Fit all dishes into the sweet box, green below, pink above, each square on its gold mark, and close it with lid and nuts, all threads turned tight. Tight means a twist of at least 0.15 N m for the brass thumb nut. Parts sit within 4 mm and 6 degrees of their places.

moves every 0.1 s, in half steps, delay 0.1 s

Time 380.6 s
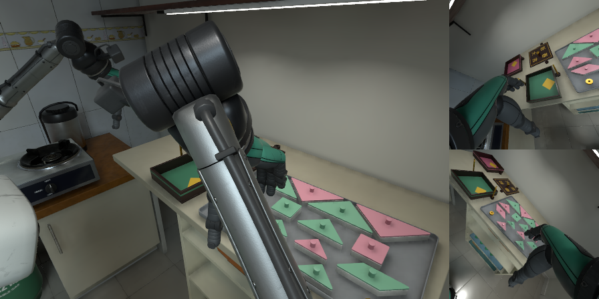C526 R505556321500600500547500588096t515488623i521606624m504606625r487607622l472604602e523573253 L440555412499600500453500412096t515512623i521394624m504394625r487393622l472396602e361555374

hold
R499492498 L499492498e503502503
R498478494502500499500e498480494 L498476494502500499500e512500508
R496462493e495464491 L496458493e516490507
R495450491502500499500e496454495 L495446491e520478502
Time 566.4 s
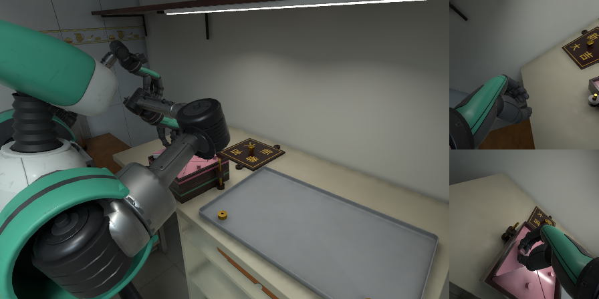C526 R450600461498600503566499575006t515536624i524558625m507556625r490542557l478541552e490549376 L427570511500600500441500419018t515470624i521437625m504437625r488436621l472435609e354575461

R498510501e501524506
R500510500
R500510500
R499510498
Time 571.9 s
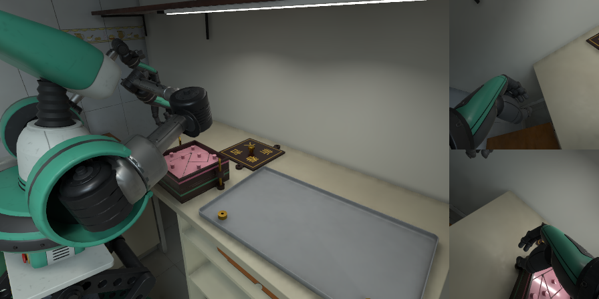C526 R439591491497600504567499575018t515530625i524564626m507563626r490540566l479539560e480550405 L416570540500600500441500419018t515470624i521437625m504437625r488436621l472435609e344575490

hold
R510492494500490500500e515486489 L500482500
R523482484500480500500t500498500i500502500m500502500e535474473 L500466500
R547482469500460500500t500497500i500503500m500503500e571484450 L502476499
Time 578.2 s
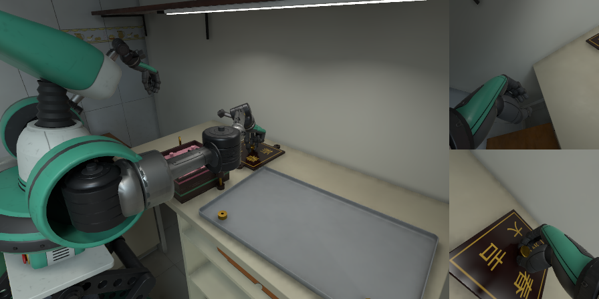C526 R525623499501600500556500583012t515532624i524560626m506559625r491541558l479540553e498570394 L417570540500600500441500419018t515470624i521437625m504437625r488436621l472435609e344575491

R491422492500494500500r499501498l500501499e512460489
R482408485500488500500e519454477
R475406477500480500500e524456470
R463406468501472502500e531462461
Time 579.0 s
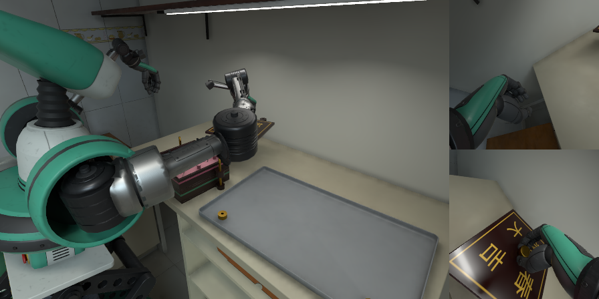C526 R512589488501600500525500597012t515532624i524560626m506559625r490542556l478541552e507556382 L417570540500600500441500419018t515470624i521437625m504437625r488436621l472435609e344575490

R425474437501442502500
R422490437499442503500e524516458
R424496436499440503500e519516466
R422498437498440501500e514516471
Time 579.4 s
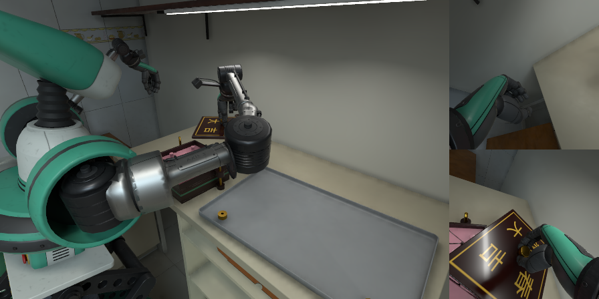C526 R496585476501600501484499599012t515532624i524560626m506559625r490542556l478541552e512557372 L417570540500600500441500419018t515470624i521437625m504437625r488436621l472435609e344575491

R422498437498442501500e510518478
R423498438499442503500e507518484
R427500441498444504500e505518493
R435498447499450503500e502514496
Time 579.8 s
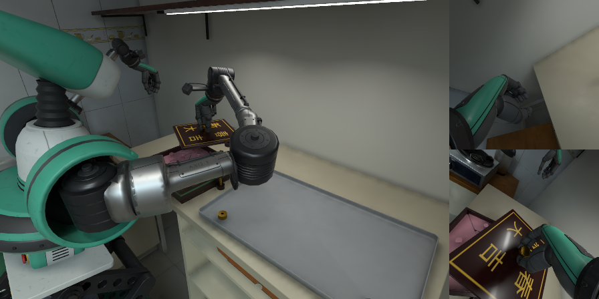C526 R480584463501600501445500584012t515532624i524560626m506559625r490542556l478541552e515561367 L417570540500600500441500419018t515470624i521437625m504437625r488436621l472435609e344575490

R444500454498456501500e502514499
R455508461498464501500e499514503
R462518471498472501500e499516503
R475522480498482501500e500514500
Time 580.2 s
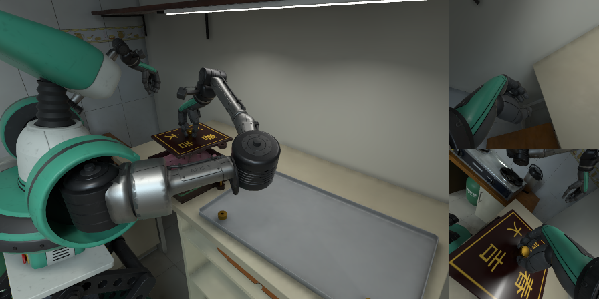C526 R469586454500600500423500564012t515532624i524560626m506559625r490542556l478541552e515564366 L417570540500600500441500419018t515470624i521437625m504437625r488436621l472435609e344575491

R484520488498490501500
R493510495
R496502498501498502500
hold
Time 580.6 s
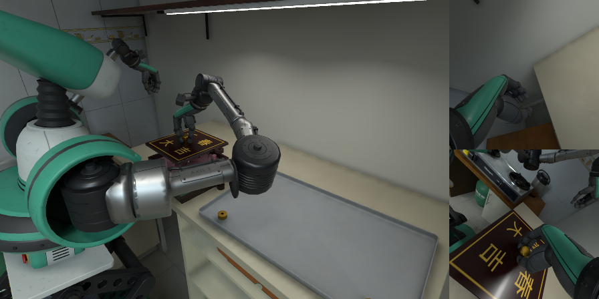C526 R466589452500600500419500559012t515532624i524560626m506559625r490542556l478541552e515566366 L417570540500600500441500419018t515470624i521437625m504437625r488436621l472435609e344575490

hold
hold
R502502499
R501506497
R501508497502502499500
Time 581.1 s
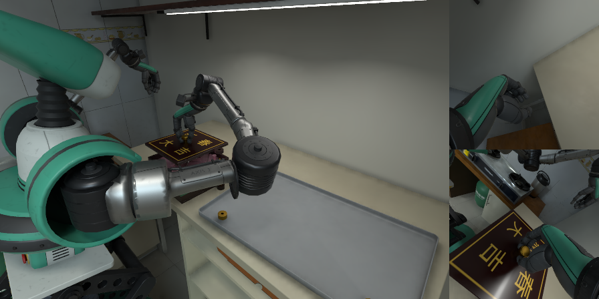C526 R466590452499600500419499559012t515532624i524560626m506559625r490542556l478541552e516567366 L417570540500600500441500419018t515470624i521437625m504437625r488436621l472435609e344575490

R499508498
R499508498502502499500t503518494i498489496r500501499l500501499
R501510497502502499500
R501510497503502501500
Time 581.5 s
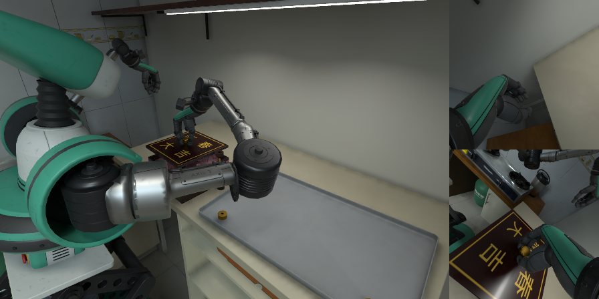C526 R466592452500600501420499560012t515532624i524560626m506559625r490542556l478541551e516568365 L417570540500600500441500419018t515470624i521437625m504437625r488436621l472435609e344575490

R499510498
R499508498
R499508498
R500510500
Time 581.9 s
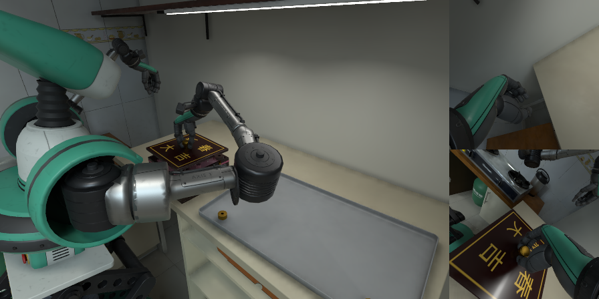C526 R466594452500600502420498560012t515532624i525559626m506559625r490543556l478542551e516569363 L417570540500600500441500419018t515470624i521437625m504437625r488436621l472435609e344575490

R500510500
R499510498
R499508498
R500508500
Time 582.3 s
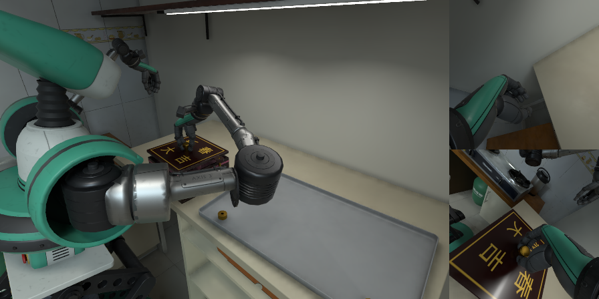C526 R466597452500600502420498560012t515532624i525559626m506559625r490543555l478542551e516570363 L417570540500600500441500419018t515470624i521437625m504437625r488436621l472435609e344575490

R502504499
R502502499
hold
R501500497
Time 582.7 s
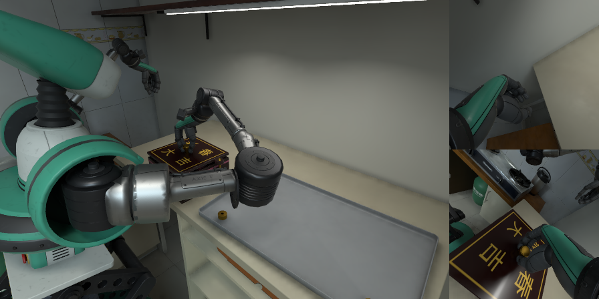C526 R466598452500600502420498560012t515532624i525559626m506559625r490543555l478542551e516571363 L417570540500600500441500419018t515470624i521437625m504437625r488436621l472435609e344575490

R500500496
R497500495
R496500498
hold
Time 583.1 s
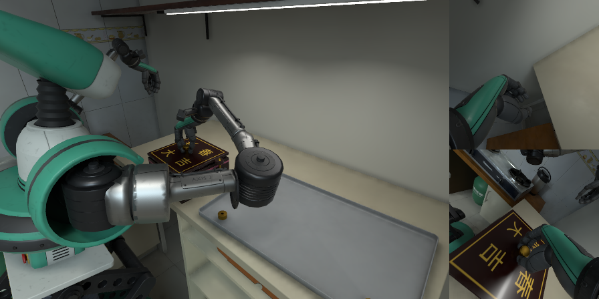C526 R466599452500600502420499560012t515533624i525560626m506559625r490543555l478542551e516571362 L417570540500600500441500419018t515470624i521437625m504437625r488436621l472435609e344575490

R498500501500500500500
hold
R501500502
hold
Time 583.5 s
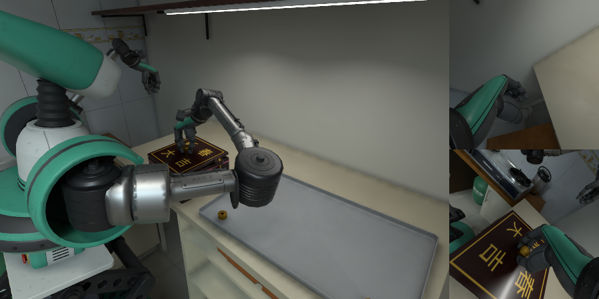C526 R466599452500600502420499560012t515533624i525560626m506559625r490543555l478542551e516571363 L417570540500600500441500419018t515470624i521437625m504437625r488436621l472435609e344575490

R502502499
R501504497
R501506497
R499508498i497487496
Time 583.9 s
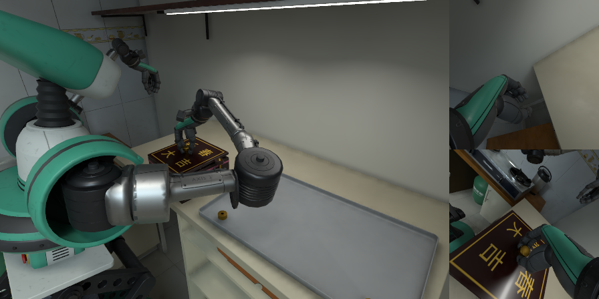C526 R466600452500600502420499560012t515533624i525560626m506559625r490543555l478542551e516571363 L417570540500600500441500419018t515470624i521437625m504437625r488436621l472435609e344575490

R500498500500500500500
hold
hold
hold
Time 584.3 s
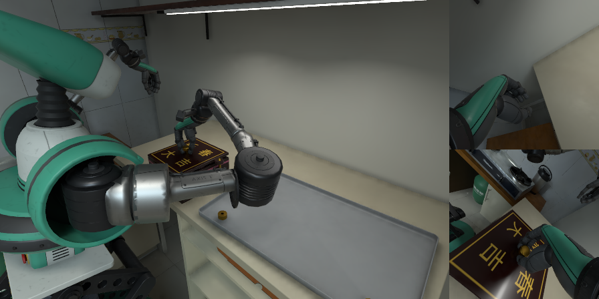C526 R466600452501600502420500560012t515533624i525560626m506559625r490543555l478542551e516571363 L417570540500600500441500419018t515470624i521437625m504437625r488436621l472435609e344575490

hold
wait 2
R499496498501500502500
hold
R499502498
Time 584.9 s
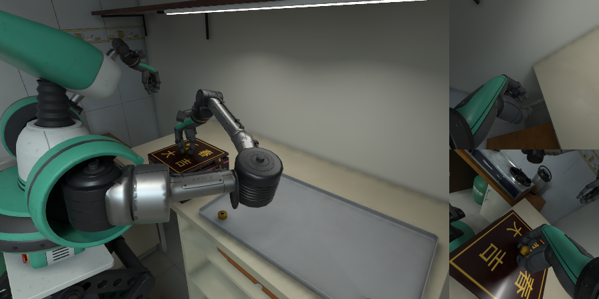C526 R466600452500600502420499560012t515533624i525560626m506559625r490543555l478542551e516572363 L417570540500600500441500419018t515470624i521437625m504437625r488436621l472435609e344575490

R499506498
hold
hold
hold
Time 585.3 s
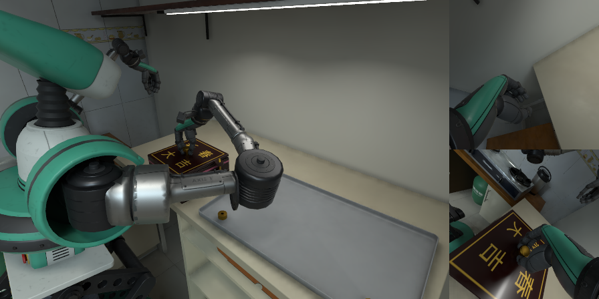C526 R466601452500600503420498560012t515533624i525560626m506559625r490543555l478542551e516572362 L417570540500600500441500419018t515470624i521437625m504437625r488436621l472435609e344575490

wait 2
R499500498t502510498i498493498m500496499
Rt500501500i500499500m500499500
Rt500499500i500501500m500501500
Rt500499500i500502500m500502500
Rt500499499m500502499
Rt500498499i500502499m500502499
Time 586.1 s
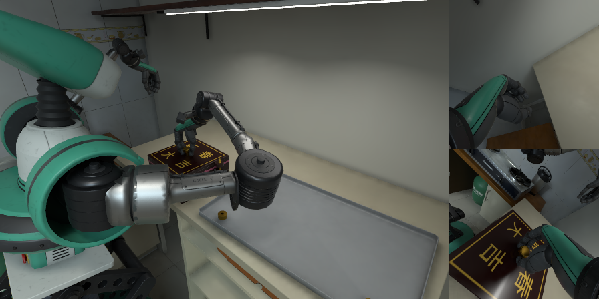C526 R466601452500600502420498560017t515530625i525562626m506562626r490543555l478542551e516572362 L417570540500600500441500419018t515470624i521437625m504437625r488436621l472435609e344575490

Rt500492499i499509499m500508499r500498502l500499501
Rt500490500i499510499m500511500r500498506l501498505
Rt500494500i499507500m500508500r500499505l500498504
Rt500499500m500503500r500500503l501498504
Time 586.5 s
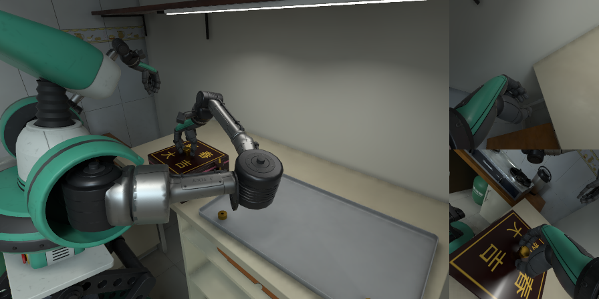C526 R466601452500600503420498560034t515522624i524571625m506571625r490541559l478540554e516572362 L417570540500600500441500419018t515470624i521437625m504437625r488436621l472435609e344575490

R500494500r500500505l501498503
R500480500t500501501i500499500l501499503
R500462500r500500504
R500440500m500499500l500500501
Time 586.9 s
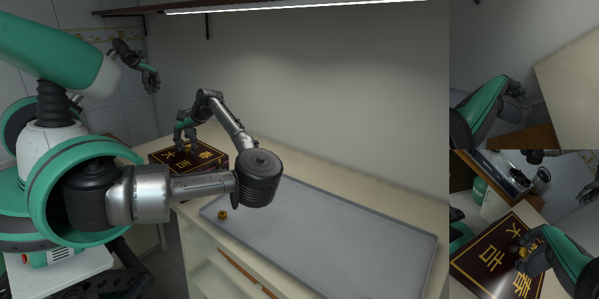C526 R466598452500600502420498560035t515522624i524572625m506572625r490540565l479538558e516572363 L417570540500600500441500419018t515470624i521437625m504437625r488436621l472435609e344575490

R506438490t500499500i500501500m500500501l500500501
R515452470
R534476446500502500500l500501501e516490444
R552496417e520500410
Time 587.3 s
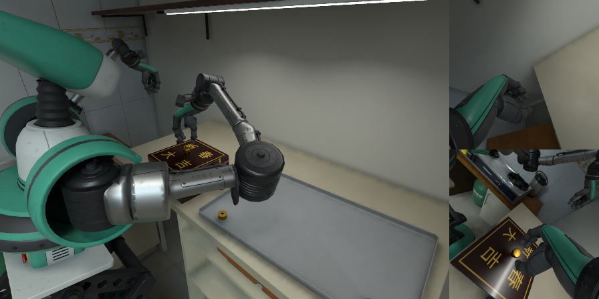C526 R468587448500600503420498560036t515521625i524572625m506572626r490540566l478538559e517568362 L417570540500600500441500419018t515470624i521437625m504437625r488436621l472435609e344575490

R565514396498502501500e516512384
R572530385e506518370
R573550379496502500500e492520354
R573566379e477514352
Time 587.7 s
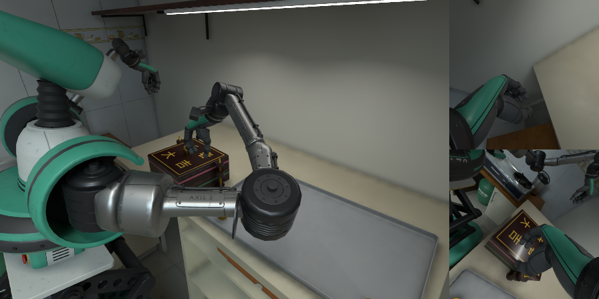C526 R481591426500600503421498562036t515521625i524572625m506572626r490541566l478539560e519569339 L417570540500600500441500419018t515470624i521437625m504437625r488436621l472435609e344575490

R569576387e464506361
R560580401496500500500e459498385
R546576423
R529570451497500499500
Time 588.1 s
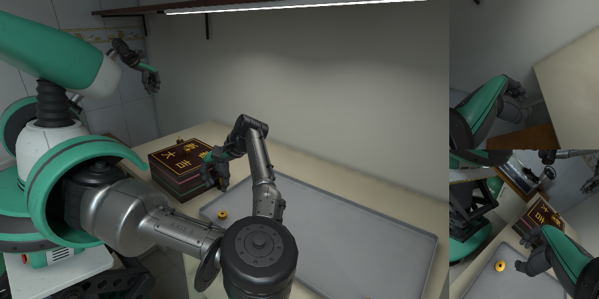C526 R494607403500600501422499563036t515521625i524572625m506572626r490541566l478539560e512571310 L417570540500600500441500419018t515470624i521437625m504437625r488436621l472435609e344575490

R516556475
R507538492
R501520497
R500508500
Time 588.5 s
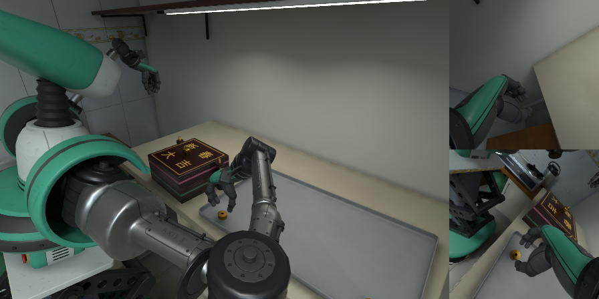C526 R497618398500600500422500562036t515521625i524572625m506572626r490541566l478539560e508571303 L417570540500600500441500419018t515470624i521437625m504437625r488436621l472435609e344575490

hold
hold
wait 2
R500504500
R500512500
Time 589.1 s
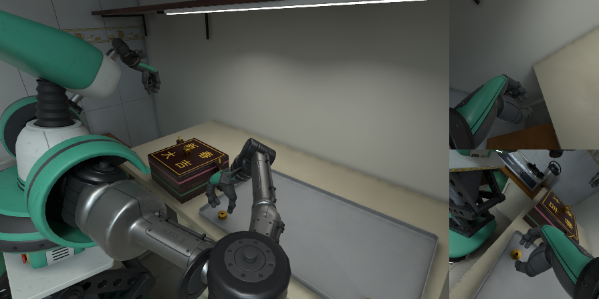C526 R497618398500600500422500563036t515521625i524572625m506572626r490541566l478539560e508571303 L417570540500600500441500419018t515470624i521437625m504437625r488436621l472435609e344575490

R499524498
R499532498t500503500i500497500m500496500
R500528500t500506500i500495500m500494500
R500520500i500495500m500494499
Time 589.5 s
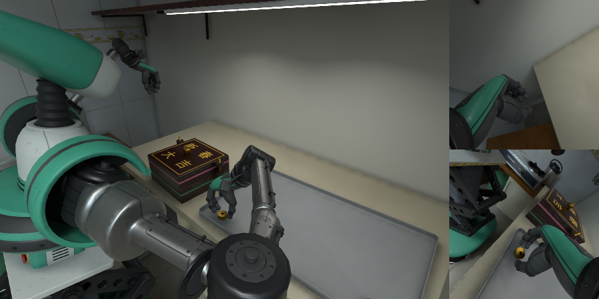C526 R497623398500600500422500563033t515523625i524571625m506570626r490541566l478539560e508572303 L417570540500600500441500419018t515470624i521437625m504437625r488436621l472435609e344575490

Rt500505500i500495500m500494499
Rt500505500i500495500m500494500
Rt500505500i500494500
Rt500501500i500499500m500499500
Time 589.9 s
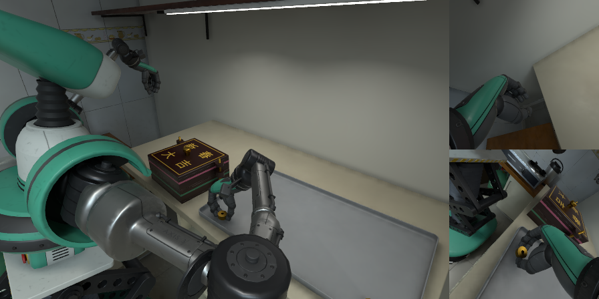C526 R497625398500600500422500562022t515528625i524565626m506563626r490541566l478539560e508572303 L417570540500600500441500419018t515470624i521437625m504437625r488436621l472435609e344575490

Rt501509498i499496499m500496498r500500499l501500499
Rt502517494i498493497m500493496r500500497l501500497
Rt502523492i498489496m499490495
Rt502521493r500500497l501500497
